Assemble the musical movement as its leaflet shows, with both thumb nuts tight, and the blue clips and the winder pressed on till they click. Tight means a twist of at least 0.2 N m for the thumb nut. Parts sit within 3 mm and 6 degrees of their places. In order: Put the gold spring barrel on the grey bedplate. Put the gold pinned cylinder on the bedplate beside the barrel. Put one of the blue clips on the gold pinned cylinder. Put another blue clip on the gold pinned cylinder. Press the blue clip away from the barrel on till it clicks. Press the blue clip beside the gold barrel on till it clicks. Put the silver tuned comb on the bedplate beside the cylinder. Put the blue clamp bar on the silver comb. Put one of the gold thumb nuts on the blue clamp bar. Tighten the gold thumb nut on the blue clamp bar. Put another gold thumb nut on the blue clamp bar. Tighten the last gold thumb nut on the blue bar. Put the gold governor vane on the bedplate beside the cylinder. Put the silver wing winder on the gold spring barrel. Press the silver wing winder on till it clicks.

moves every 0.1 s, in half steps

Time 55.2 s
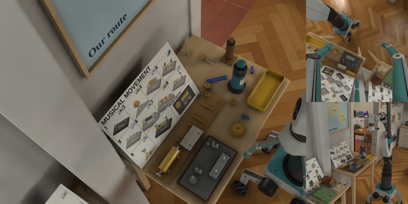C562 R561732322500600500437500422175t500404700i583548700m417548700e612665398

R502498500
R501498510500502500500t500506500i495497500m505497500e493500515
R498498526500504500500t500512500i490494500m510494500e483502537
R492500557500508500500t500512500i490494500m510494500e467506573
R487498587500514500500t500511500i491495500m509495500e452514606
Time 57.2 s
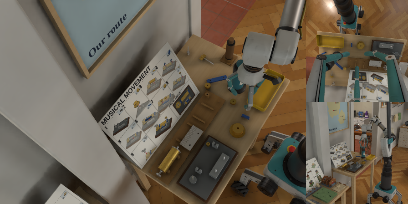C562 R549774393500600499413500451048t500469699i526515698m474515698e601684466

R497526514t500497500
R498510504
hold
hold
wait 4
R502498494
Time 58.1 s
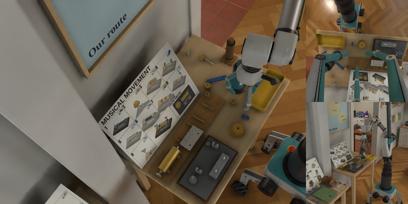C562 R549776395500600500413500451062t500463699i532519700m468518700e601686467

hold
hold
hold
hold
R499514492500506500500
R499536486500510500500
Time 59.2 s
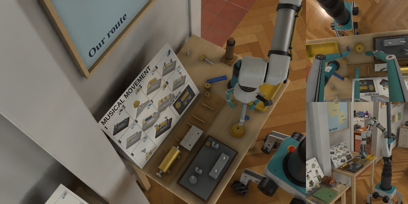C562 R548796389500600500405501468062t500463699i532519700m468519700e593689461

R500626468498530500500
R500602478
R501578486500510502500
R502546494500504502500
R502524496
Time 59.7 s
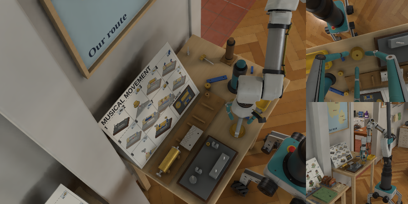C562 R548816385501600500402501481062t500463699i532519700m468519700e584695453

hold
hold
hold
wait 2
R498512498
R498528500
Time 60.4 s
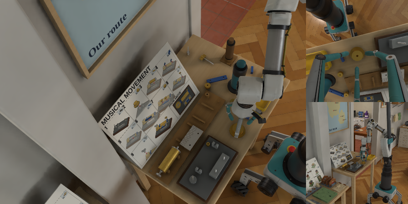C562 R548818385500600500402500482062t500463699i532519700m468519700e584695453

R498544500
R498550500
R500544498e483518489
R502534498
R502520498
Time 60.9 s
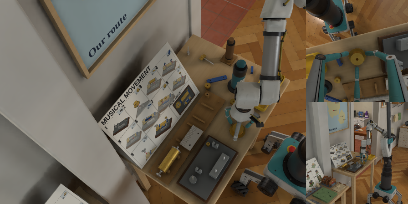C562 R548826385500600500402500482062t500463699i532519700m468519700e580699451

hold
R500502498
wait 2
Rt500505500i495497500m505497500
hold
Rt500505500i495497500m505497500
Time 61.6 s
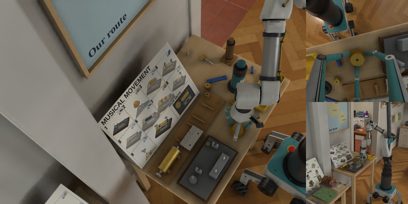C562 R548828385500600500402500482056t500465699i530517700m470517700e580700451

Rt500505500i495497500m505497500
Rt500505500i495497500m505497500
Rt500505500i495497500m505497500
Rt500505500i499500500m505497500
Rt500501500m501500499
Rt500509497i485492495m513493495
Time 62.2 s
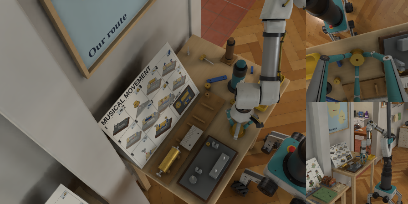C562 R548828385500600500402500482042t500473700i525514700m477513700e580700451

Rt500518494i474485490m523487491
Rt500520493i471483489m527484490
Rt500522493i469481488m530483488
Rt500524492i466480486m534482486
Rt500525492i464479485m535481485
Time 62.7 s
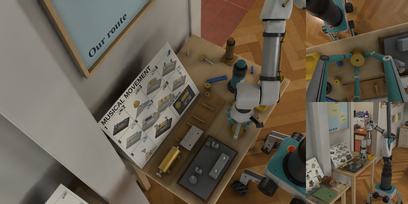C562 R548828385500600500402500482037t500476698i523514699m478512699e580700451

hold
Rm536482485
R500496498
R500482498
R500464498
R500438498m536483485
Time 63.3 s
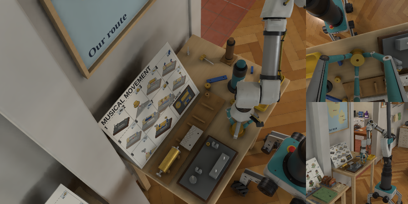C562 R548825385500600500402500482036t500478697i524513699m478510699e581699452

R500416496
R491394489t500520493m538487485e533462514
R476386476t500517494i461482484m540488484e526464500
R448404454t500515495i459484484m541490484e500484472
R425434434t500514496i458486483m541491484e472508448
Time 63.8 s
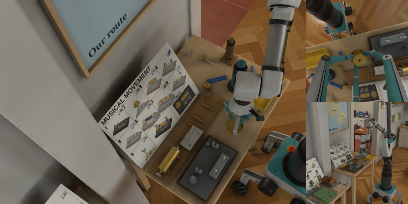C562 R543805381500600500402500482034t500483696i527510700m478509699e586692453

R416466424i457487483m540492485e455528435
R418484428t500512497e455532433
R437492443i456488483e466528448
R457496459e477520462
R476498476t500510497i455488483m540491485
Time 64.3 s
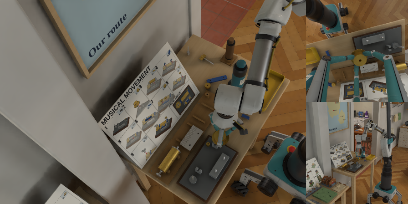C562 R529803369501600500402501482033t500485696i527512700m478511699e578697440

Rt500509498i455488483
Rt500508498i454488483m541492485
Rt500507498m542492484
Ri454489482
Rt500506498m542493484
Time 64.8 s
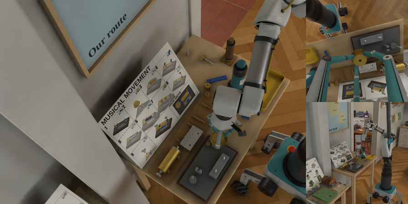C562 R528803368500600500402500482034t500484696i527513700m478511699e577698439

hold
Rt500505499i453490482m543494484
R502496502
Rt501504499i453491482m543493484
hold
hold
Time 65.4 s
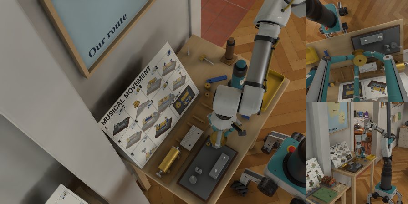C562 R528803369500600500402500482034t500484697i526514700m478511699e577698439

Ri453490482
hold
Rt501504499
Rt501504499 B500504500
Rt501504499 B500515500
Rt501504499 B500531500
Rt501504499 B500546500
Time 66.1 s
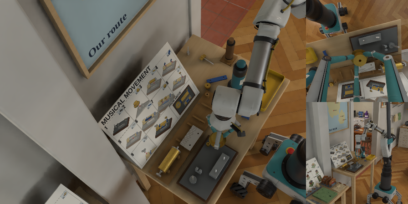C562 R526802366500600499402500482034t500484697i526514700m478511699e574698435

Rt501503499 B500556500
Rt501503499 B500560500
Rt501503499 B500557500
Rt501503499 B500548500
Rt501503499 B500535500
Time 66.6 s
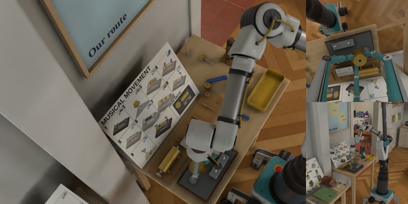C562 R507803343501600500402501481034t500484697i526514700m478511699e555698412

R509492511t501503499 B500519500
Rt501503499
Rt501503499m543493483
Rt501503499
hold
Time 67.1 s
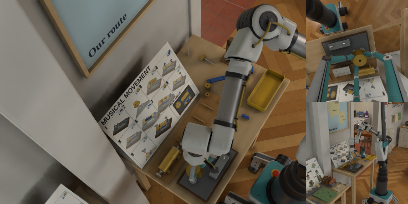C562 R504802339500600500402500482034t500484697i526514700m478511699e554697411

Rt501503500
Rt501503500i453490481
Rt501503499
Rt501503499
Rt501503499
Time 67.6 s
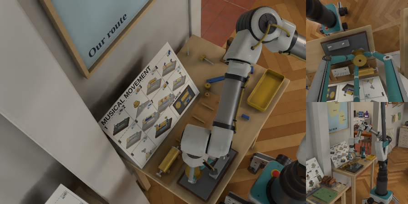C562 R503803338500600500402500482034t500484697i526514700m477511699e552698409

Rt501503499
Rt501503499
Rt501503499
Rt501503499
Rt501503499
R502498500t501503499
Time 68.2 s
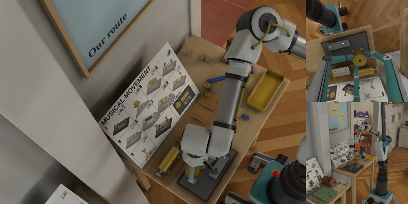C562 R503803338500600500402500482034t500484697i526514700m477511699e553698409

Rt501503499e498496498
Rt501503499
R502498498t501503499e500486494
Rt501503499e497486492
Rt501503499e499480490
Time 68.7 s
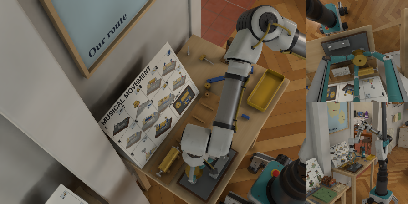C562 R503803339500600500402500482034t500484697i526514700m477511699e553696408

R502500498t501503499e497478490
Rt501503500e497476488
Rt501503500e497474488
Rt501503499e497472486
Rt501503499e497472486
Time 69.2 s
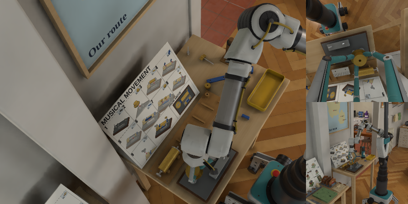C562 R503803338501600500402501482034t500484697i526514700m477511699e552691405

Rt501503499e495472488
Rt501503499e495472488
Rt501503499e495472486
Rt501503499e493474488
R502496498t501503499e493474488
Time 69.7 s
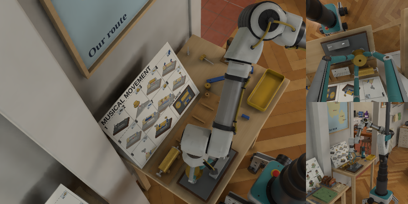C562 R503803338501600500402501482034t500484697i526514700m477511699e551685402

Rt501503499e493472488
Rt501503499e493472486
Rt501503499e493474486
Rt501503499e491480493
Rt501503499e490486499
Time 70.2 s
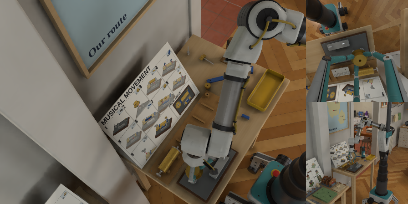C562 R503803338501600500402500482034t500484697i526514700m477511699e550679399

R502496500t501503499e490492503
Rt501503499e492498505
Rt501503499e494500506
Rt501503499
R502494500t501503500
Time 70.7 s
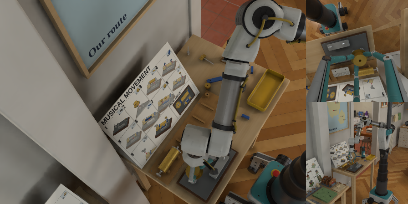C562 R503803338500600500402500481034t500484697i526514700m477511699e548678400

Rt501503500
Rt501503499
Rt501503499
Rt501503499
Rt501503499
Rt501503499
Rt501503499
R500500494500504504500t501503499e498506502
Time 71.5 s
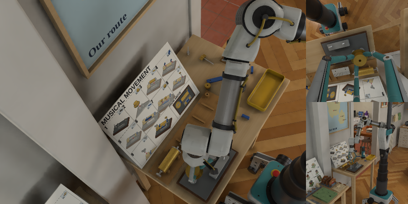C562 R503803338500600500402500482034t500484697i526514700m477511699e548678400

R499506486499510508500t501503499e496512502
R500510480499516512500t501503499e496516504
R500514476499518514500t501503499e494524504
R500510480499514512500t501503499e497522510
R499504486499510508500t501503499e497524514
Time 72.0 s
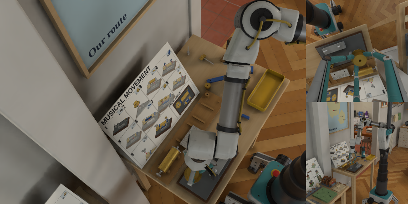C562 R502805336494600500401494490034t500484697i526514700m477511699e547681401

R501500492t501503499
Rt501503499
Rt501503499
Rt501503499
Rt501503500
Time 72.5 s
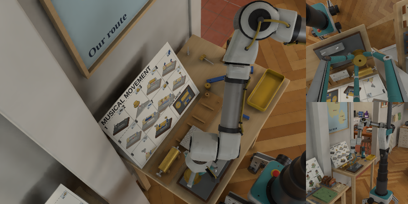C562 R502805334492600500401492493034t500484697i526514700m477511699e547683402

Rt501503500
Rt501503499
Rt501503499
Rt501503499
Rt501503499
R502500500t501503499
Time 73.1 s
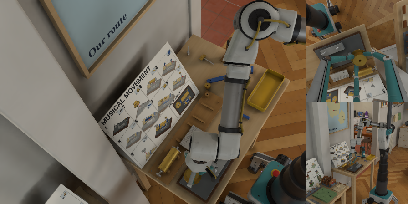C562 R502805334492600499401492493034t500484697i526514700m477511699e547683402

R502506500t501503499e499516510
R502512502t501503499e497528514
R502514502t501503499e497534518
R502512502t501503499e497532514
R502508500t501503499e497532512
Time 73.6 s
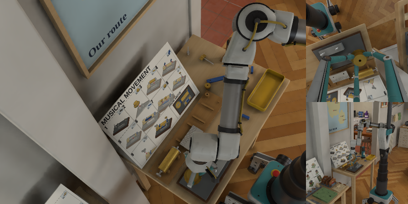C562 R502808335492600499401492493034t500484697i526514700m478511699e547688404

R502504500t501503499e499530516
Rt501503499
Rt501503499
Rt501503500
Rt501503500
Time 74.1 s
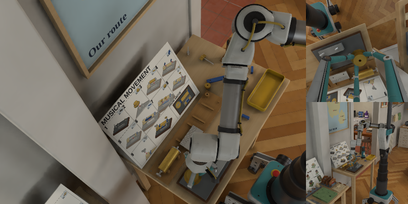C562 R502809335492600499401492493034t500484697i526514700m478511699e547692406

Rt501503499
Rt501503499
Rt501503499
Rt501503499
Rt501503499
Rt501503499
R502506500t501503499e498518504
R502518500t501503499m543492483e499540512
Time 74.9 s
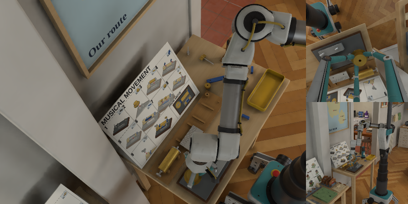C562 R502809335492600499401492493034t500484697i526514700m478511699e547692406

R502532500t501503499
R502542500t501503499e499578516
R502538500t501503499e501576516
R502534500t501503499e503574516
R502524500t501503499e503556508
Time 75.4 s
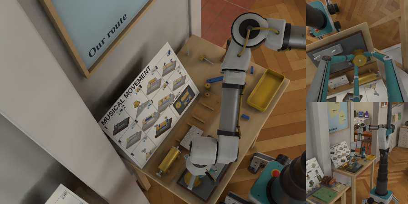C562 R502816335492600499401492493034t500484697i526514700m478510699e547705409

R502514500t501503500e505542512
Rt501503500e503528508
Rt501503500
Rt501503499
Rt501503499i453490482
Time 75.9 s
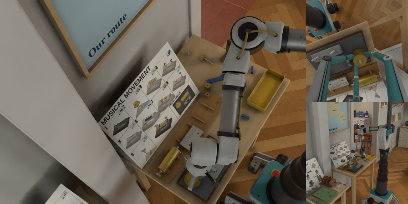C562 R502818335492600499401492493035t500483697i527513700m477509699e547711411

Rt501503499
Rt501503499
Rt501503499
Rt501503499
Rt501503499
Rt501503499
R502502500t501502499i471489490m526491491
Rt500501500i492498499m507499499
Rt500499500i500501500m500501500
Rt500499500i501502500m499502500
Rt500498500m499502500
Rt500497500i500501500m498501500
Rt500489501i504503500m495504500
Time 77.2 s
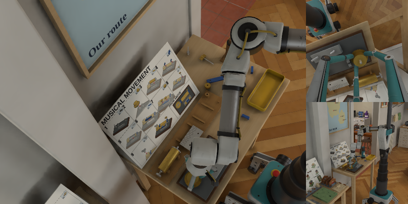C562 R502819335492600499401492493042t500480697i530516700m475512699e547711411

Rt500485501i508506499m493506500
Rt500487501i506504499
Rt500493501i501501500
Ri497499500m500502500
Ri496498500m500501500
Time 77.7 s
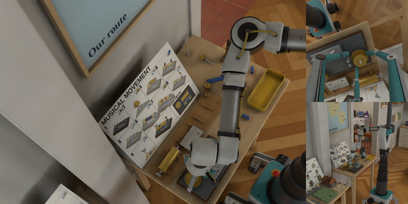C562 R502819335492600499401492493061t500464699i534519699m469518699e547711411

hold
hold
R502482498t500495500i503502500m496502500e502508506
R500464500500502500500t500492500i506504500m493504500e505514514
R488444507500508498500e508502521
R473434520500518498500e506490520
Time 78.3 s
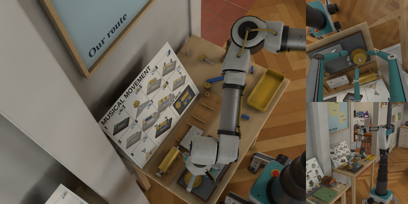C562 R502814335492600499401492494073t500457699i537522699m463521699e548712412

R443446542498538496500e503488514
R417464565497558492500e503496510
R398482580497572492500e498506496
R392492584497576490500e497514488
R398502578499572492500e496518476
